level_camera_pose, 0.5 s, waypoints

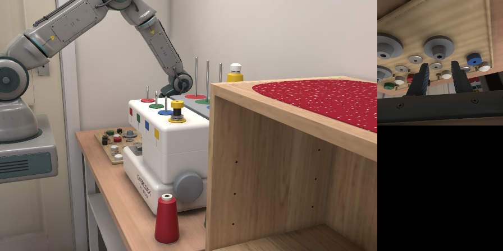R -140 398 1276, -52 85 -2, 3 0 -100, 35. Camera 1160, 0 27 96, 100 -2 0
R465599569448585498503500400035

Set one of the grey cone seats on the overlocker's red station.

R465607569
